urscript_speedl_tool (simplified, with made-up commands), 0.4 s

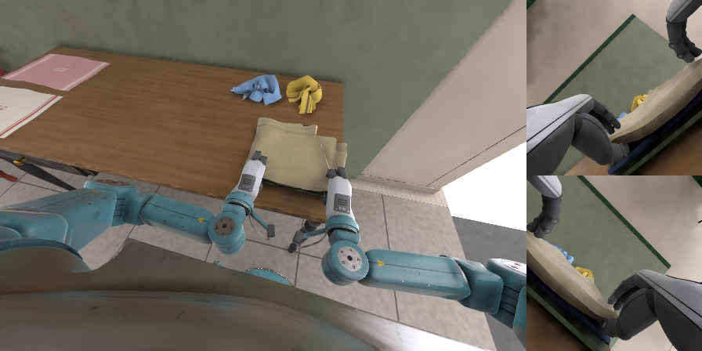R 186 432 243, 17 71 69, 17 -71 69, 28, tips 15 25 124, 21 68 125, 4 68 126. L -6 432 291, 17 71 68, -17 70 -69, 28, tips 15 -25 124, 21 -68 125, 4 -68 125. Base. Head 15 58. Camera 1292, 0 85 53, 100 0 0

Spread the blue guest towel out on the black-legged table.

right: speedl(in_tool([0.001, -0.035, -0.058, 0.00, 0.00, 0.00]), a=5)
right: rq_move(180)
right: set_thumb([0.000, 0.000, 0.000])
right: set_index([0.000, 0.000, 0.000])
right: set_middle([0.000, 0.000, 0.000])
left: speedl(in_tool([-0.002, 0.034, -0.057, 0.00, 0.00, 0.00]), a=5)
left: rq_move(180)
left: set_thumb([0.000, 0.000, 0.000])
left: set_index([0.000, 0.000, 0.000])
left: set_middle([0.000, 0.000, 0.000])
set_base([0.000, 0.000, 0.000])
set_head([0.00, 0.00])
